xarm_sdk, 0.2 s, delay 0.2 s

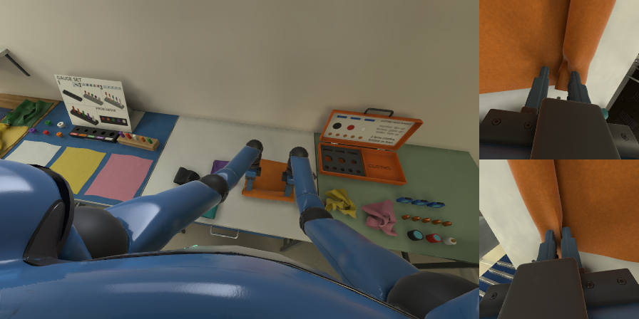R 471 -165 832, -43 1 -90, 90 0 -43, 11. L 477 26 831, -43 -1 -90, -90 0 43, 30. Base. Head 10 58. Camera 99 12 1688, 52 9 -85, 17 -98 0
right.set_servo_cartesian([471.2, -165.4, 832.1, -154.8, -0.3, 89.9])
right.set_gripper_position(102)
left.set_servo_cartesian([477.2, 26.5, 831.1, 154.6, -0.3, -89.8])
left.set_gripper_position(269)
base.move(0.0, 0.0, 0.0)
head.move(10.0, 58.1)

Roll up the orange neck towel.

right.set_servo_cartesian([480.9, -169.3, 844.3, -163.7, -3.3, 89.1])
right.set_gripper_position(311)
left.set_servo_cartesian([486.9, 30.2, 843.2, 163.1, -3.8, -89.2])
left.set_gripper_position(315)
base.move(0.0, -0.1, 0.0)
head.move(10.1, 58.0)
